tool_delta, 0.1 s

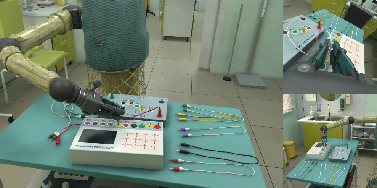R -82 534 818, 84 52 16, 19 0 -98, 12. Camera 664, 1 48 88, 100 -2 0

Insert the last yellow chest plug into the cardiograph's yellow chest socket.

R495500503500499500488
